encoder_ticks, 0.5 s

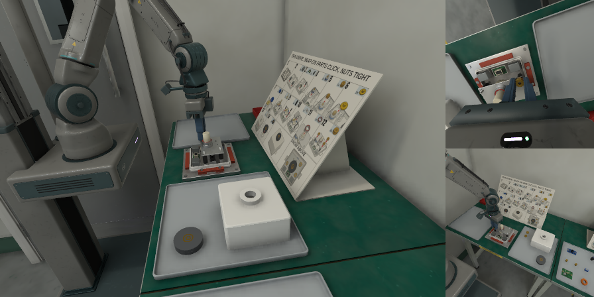R joints -42 28 -62 128 37 44 -33, 431 -66 72, 0 0 -100, 21 98 0, 16. Torso joints 449. Base. Camera 447 -750 376, 6 88 -47, 99 -11 -9
1569,2368,1344,3507,2467,2545,1670,16,449,0,0,2048

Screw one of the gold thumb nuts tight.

1481,2498,1191,3503,2620,2646,2255,0,449,0,0,2048
